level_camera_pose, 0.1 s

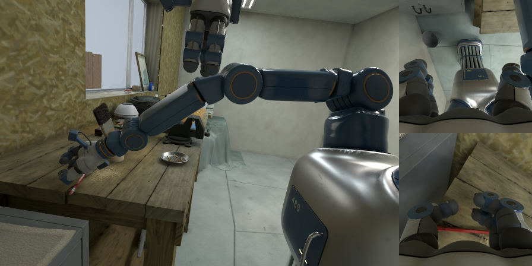R -338 280 524, -83 55 -5, -24 -29 93, 20, tips 0 -22 107, 15 21 110, -15 21 109. L 5 -31 366, 0 100 0, 7 0 100, 115, tips 0 72 116, 15 -71 117, -15 -71 117. Camera 325, 3 24 97, 99 -13 0
R415570381417555495476471593020t500500500i500500500m500500500 L501492342500600500507500600115t500500500i500500500m500500500

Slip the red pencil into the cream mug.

R415570382416555497478470593020i500501500m500501500
